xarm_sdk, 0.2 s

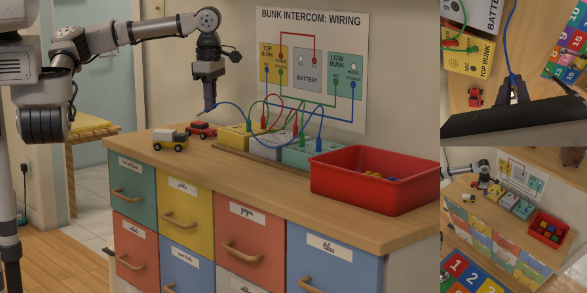R 653 271 145, 0 -1 -100, -53 -85 1, 13. Camera 355 -1615 548, 16 95 -26, 98 -17 -2
arm.set_servo_cartesian([652.8, 271.5, 145.0, 179.7, -0.2, -31.7])
arm.set_gripper_position(97)

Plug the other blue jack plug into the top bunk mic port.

arm.set_servo_cartesian([664.4, 287.6, 154.3, 179.6, -13.4, -18.6])
arm.set_gripper_position(1)
